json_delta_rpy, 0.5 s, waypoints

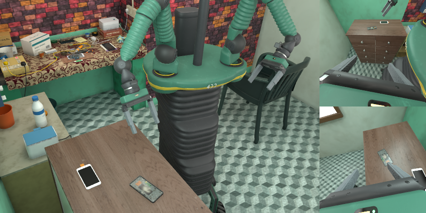R 415 -415 439, 57 19 -80, 28 -96 -3, 100. L 341 178 493, 24 -70 -67, -97 -14 -20, 110. Base. Camera 1311 -698 1212, -76 29 -58, 34 94 3

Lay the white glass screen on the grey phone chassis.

{"right": {"position": {"x": 6.7, "y": -176.4, "z": -102.2}, "rotation": {"roll": -3.2, "pitch": 6.9, "yaw": -2.7}}, "left": {"position": {"x": 0.0, "y": -1.0, "z": 0.1}}, "base": {"forward": -0.2, "left": -0.1, "turn_left": 0.0}}
